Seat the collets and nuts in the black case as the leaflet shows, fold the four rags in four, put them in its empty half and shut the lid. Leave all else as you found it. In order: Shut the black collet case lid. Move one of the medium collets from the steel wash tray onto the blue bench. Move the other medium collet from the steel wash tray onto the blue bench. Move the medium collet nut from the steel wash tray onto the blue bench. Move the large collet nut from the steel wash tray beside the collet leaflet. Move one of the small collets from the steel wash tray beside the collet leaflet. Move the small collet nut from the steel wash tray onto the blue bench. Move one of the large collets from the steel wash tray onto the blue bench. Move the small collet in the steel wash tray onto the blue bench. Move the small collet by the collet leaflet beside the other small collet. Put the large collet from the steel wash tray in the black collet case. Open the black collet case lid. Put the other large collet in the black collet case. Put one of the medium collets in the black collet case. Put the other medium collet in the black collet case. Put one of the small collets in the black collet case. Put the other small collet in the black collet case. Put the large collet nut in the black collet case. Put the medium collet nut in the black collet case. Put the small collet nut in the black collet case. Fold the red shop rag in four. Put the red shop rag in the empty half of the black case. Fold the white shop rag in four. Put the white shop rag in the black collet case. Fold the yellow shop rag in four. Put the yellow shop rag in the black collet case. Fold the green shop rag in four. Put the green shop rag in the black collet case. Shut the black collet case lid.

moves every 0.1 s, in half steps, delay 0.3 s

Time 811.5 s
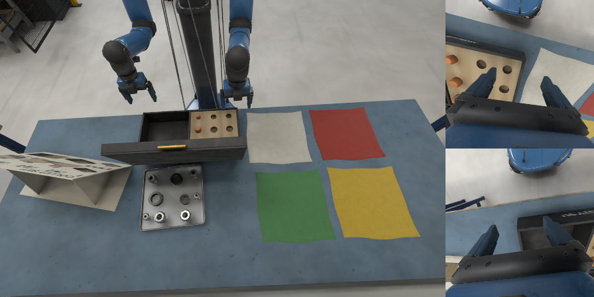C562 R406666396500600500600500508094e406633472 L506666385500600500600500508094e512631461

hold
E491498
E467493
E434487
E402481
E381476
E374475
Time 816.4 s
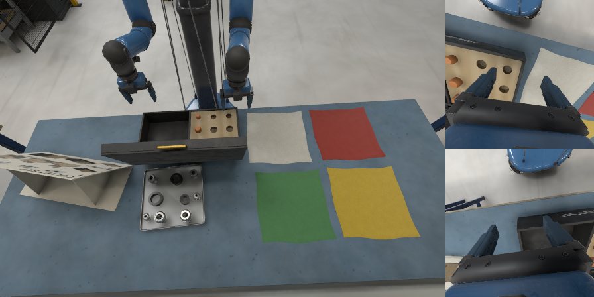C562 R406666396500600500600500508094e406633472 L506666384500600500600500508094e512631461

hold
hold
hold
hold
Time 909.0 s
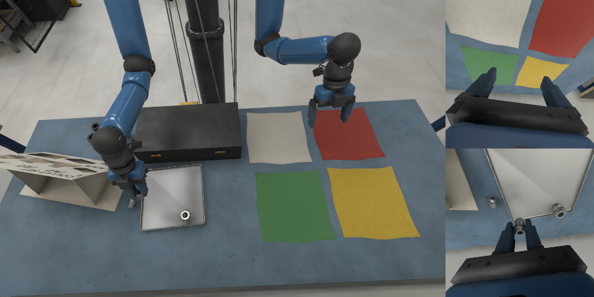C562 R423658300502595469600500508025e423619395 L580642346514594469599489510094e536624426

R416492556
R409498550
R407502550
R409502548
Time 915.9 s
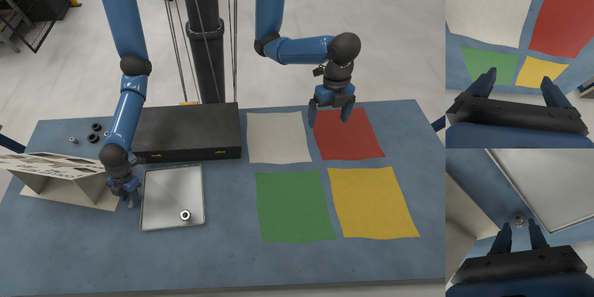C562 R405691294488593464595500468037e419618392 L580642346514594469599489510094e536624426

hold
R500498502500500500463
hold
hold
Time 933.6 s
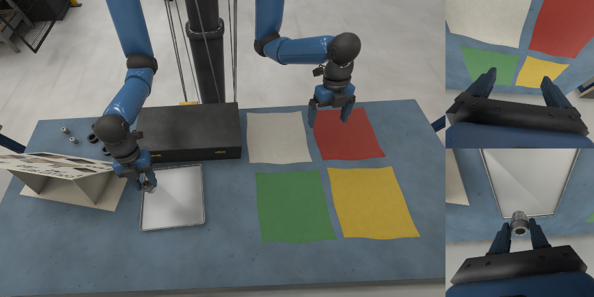C562 R427655301509594467597499525040e423620398 L580642346514594469599489510094e536624426

R418496556500484500500
R418498556500484500500
R423498551500486500500
R454498531
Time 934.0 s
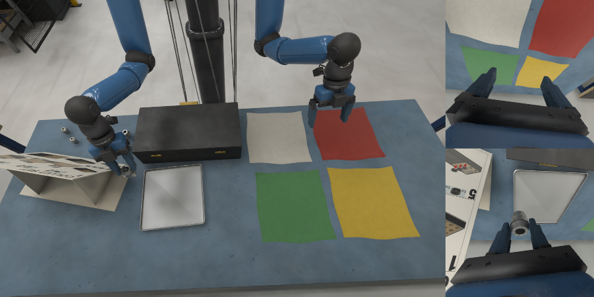C562 R409653314513594468593499536040e419622406 L580642346514594469599489510094e536624426

R487500511500498502500
hold
R502498500
hold
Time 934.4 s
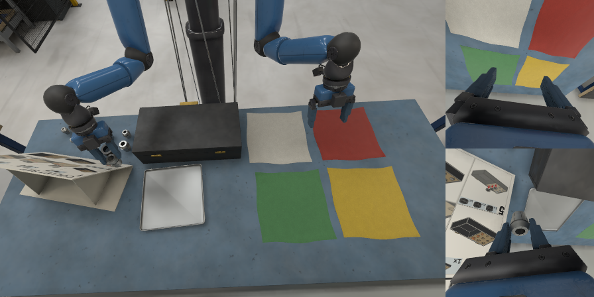C562 R399653321515594469591500542040e417623410 L580642346514594469599488510094e536624426

hold
B497499500
B489494500
B477489500
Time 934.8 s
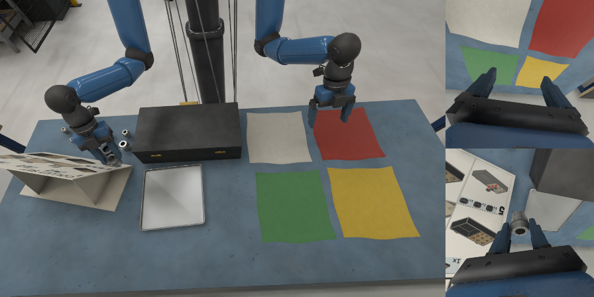C562 R399653321514594469591500542040e417623410 L580642346514594469599489510094e536624426

B467484500
R493494513498500498500 B460480499
B455478499
B454478499
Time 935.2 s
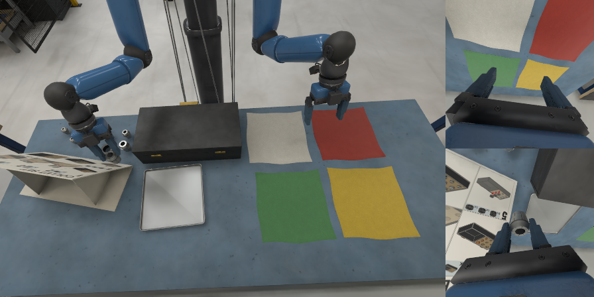C562 R394654328514594470591500542040e412623419 L576643353514594469599489510094e531624434

B457479499
B462482500
B471486500
B482491500
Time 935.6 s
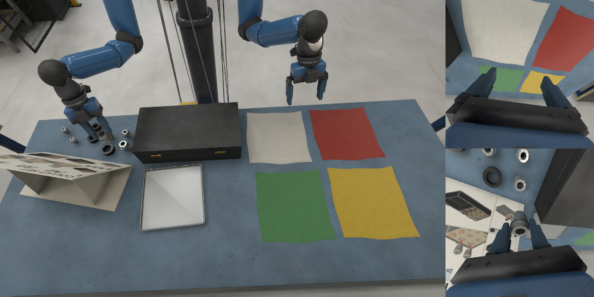C562 R381653350515594469591500541040e400623438 L562641374514594468599488510094e519624453

B492496500
hold
hold
hold
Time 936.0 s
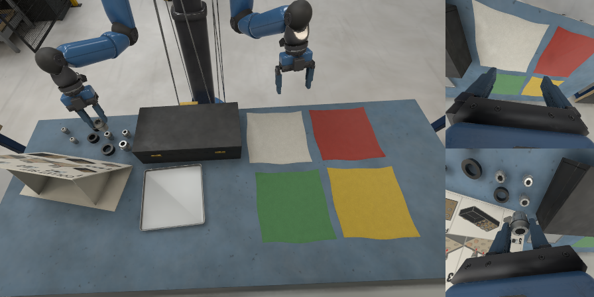C562 R376653358515594469591500542040e395623447 L558641383514594468599488510094e514624462

hold
hold
L480498507498500500500
L462502507498500502500
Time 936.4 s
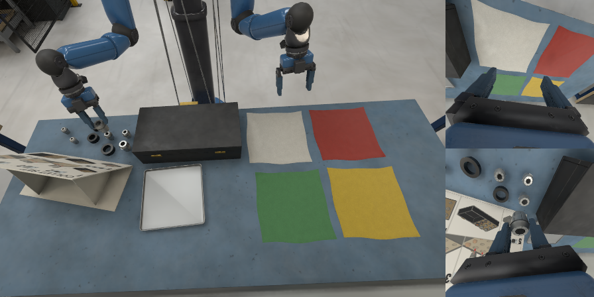C562 R377654357514594469591500542040e395623446 L558642382514594469599489510094e514624462

L446506508498500502500
L432506509496502502500
L419508512496502504500
L411508514496500506500
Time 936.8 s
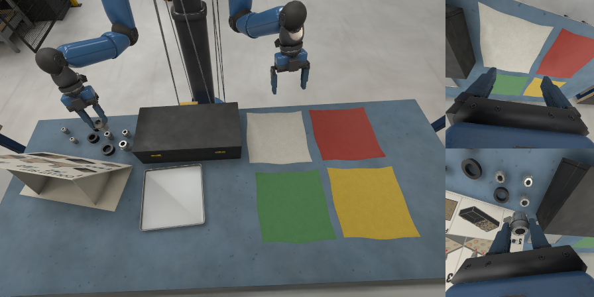C562 R377653358514594469591500542040e395623447 L551643383513594467599489510094e511624466

L407506517494500506500
L405506517494502504500
L403508515494502504500
L403510513494502506500
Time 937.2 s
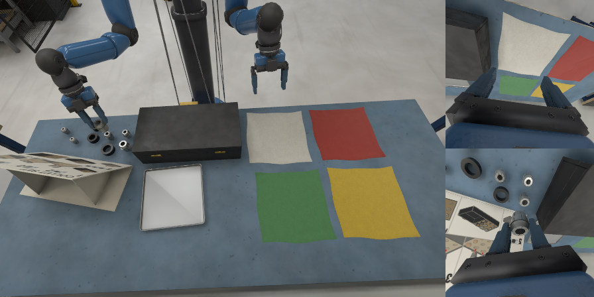C562 R377653357514594469591500542040e395623447 L531644386510593464599493510094e507624477

L405510513494502506500
L405510515496502506500
L405512517496502506500
L405514517494502506500
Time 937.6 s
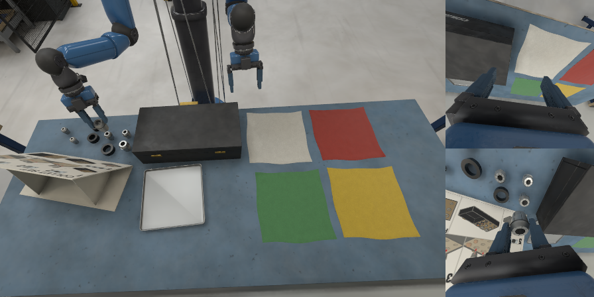C562 R377653357514594469591500542040e395623447 L507647390507591460600497509094e510623486

L407518519494502504500
L409522518494502502500
L409524518494502500500
L411524520494504500500
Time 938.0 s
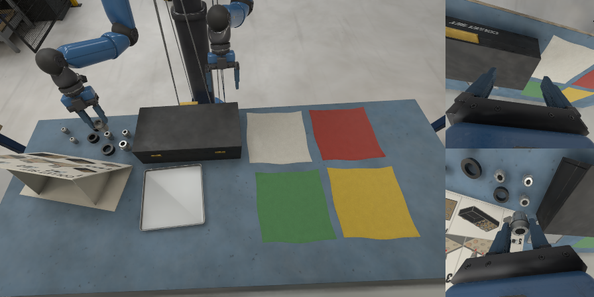C562 R377653358514594469591500542040e395623447 L489649393504590457600500508094e516623488

L417524520494504500500
L425524517496502502500
L435522517496502502500
L447516514
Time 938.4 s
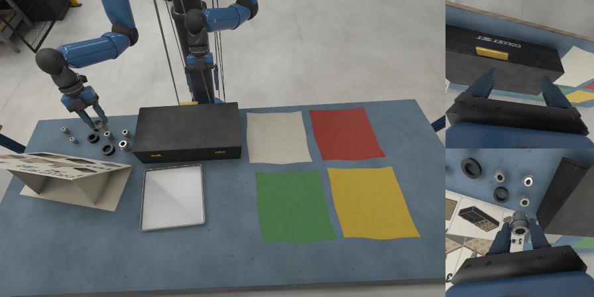C562 R377653357514594469591500542040e395623447 L470655397504588452600499506094e520623483

L459512511498502500500
L469510508498502500500
L482506505
hold
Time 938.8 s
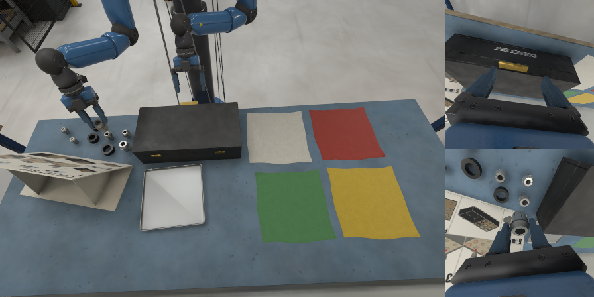C562 R377653357514594469591500542040e395623447 L456659401503587450600500505094e518624478

hold
hold
hold
L502510494
L501522486
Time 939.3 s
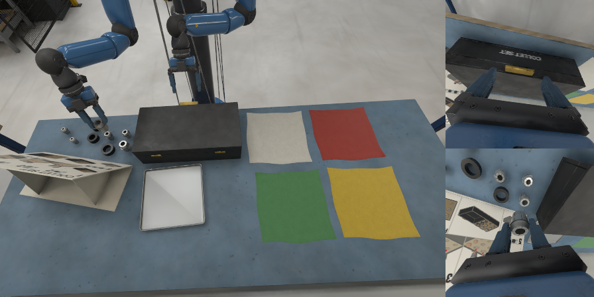C562 R377653357515594469591500542040e395623447 L455660401502587450600500505094e517624477

L503530480
L503534480
L503534482
L503528484
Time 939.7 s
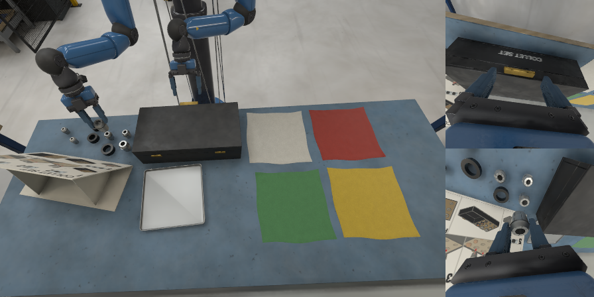C562 R377653358515594469591500542040e395623447 L455664398502587450600500505094e516624477

L501520488
L501514492
L502508496
hold
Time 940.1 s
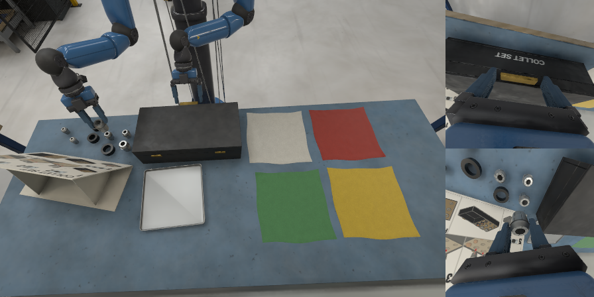C562 R377653357514594469591500542040e395623447 L456671394502587450600500505094e515624476

hold
L500500502500500500495
hold
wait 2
L500500500500500500495
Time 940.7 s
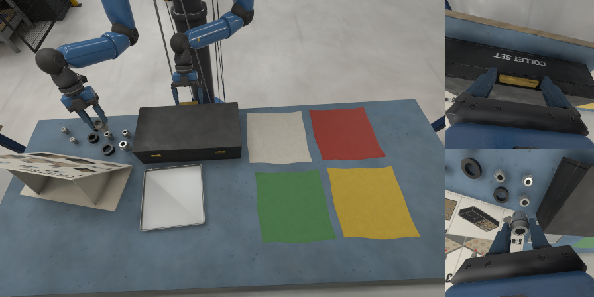C562 R377653357515594469591500542040e395623447 L456672394502587450600500505092e515624476

hold
L500498500500500500495
hold
L502498500500500500495
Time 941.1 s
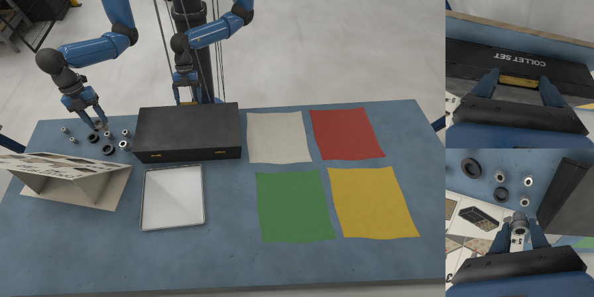C562 R377653357515594469591500542040e395623447 L456672394502587450600500505084e515624476

hold
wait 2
L502480498496500500500
L502462494494500498500
L503450492492498501500
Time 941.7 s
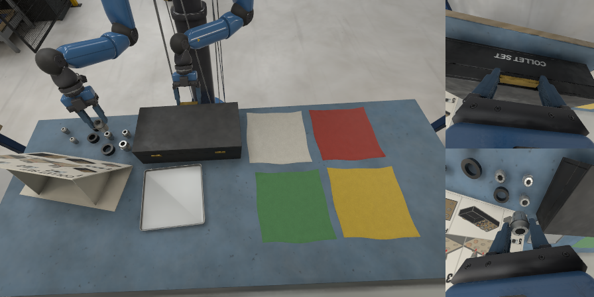C562 R377653358515594469591500542040e395623447 L456672394502587450600500505080e514624476

L503446488488498499500
L503446484488498499500
L503444482490498501500
L503444480490498501500
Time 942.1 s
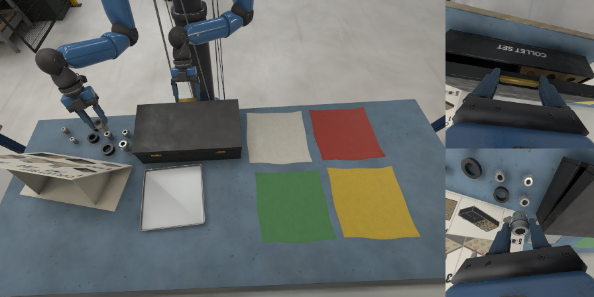C562 R377653357515594469591500542040e395623447 L456662392503584446600500504080e514624476

L502448478490498501500
L502450476490498501500
L502450472490498501500
L504450470492498501500
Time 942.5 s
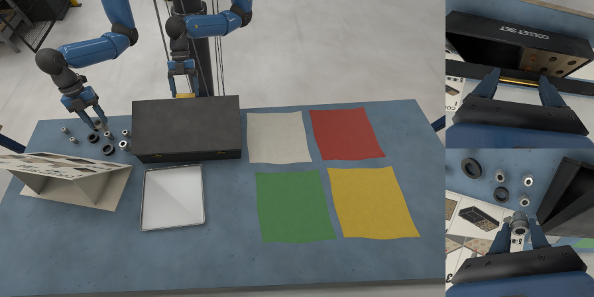C562 R377653357515594469591500542040e395623447 L456651387503580441600500504080e512625474

L504454470494498500500
L504456468494498500500
L504458466492498501500
L503458464
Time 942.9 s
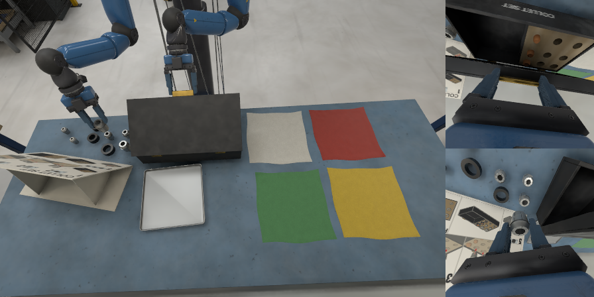C562 R377653357515594469591500542040e395623447 L456641381503577437600500504080e508625470

L503460462496498500500
L503462462498498500500
L503466462502498500500
L503468460504498500500
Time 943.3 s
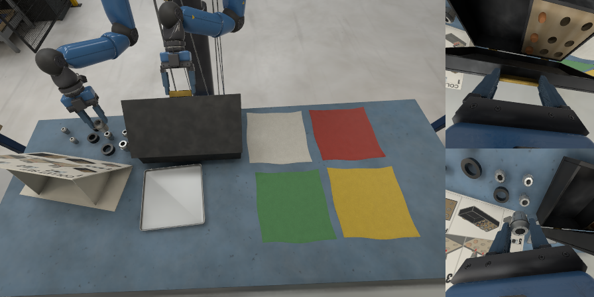C562 R377653357515594469591500542040e395623447 L457632372503575434600500504080e503624464

L503468458504498500500
L503472458502498500500
L505472456502498500500
L505476456506498500500
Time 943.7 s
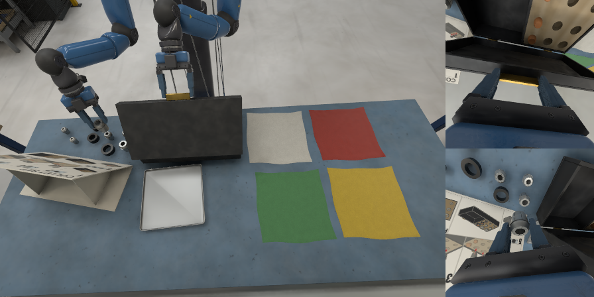C562 R377653357515594469591500542040e395623447 L457626362503578437600500504080e496622454

L505478456506498500500
L505480456506498500500
L505478456508498499500
L505480454508498499500
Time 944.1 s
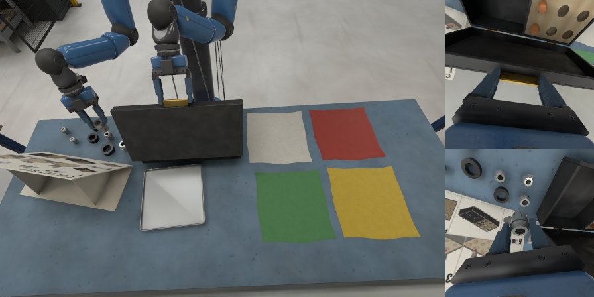C562 R377653357515594469591500541040e395623447 L458621352502581441600500504080e492618443

L505484452508498499500
L505486454508498499500
L505490454508498501500
L505492454506498500500
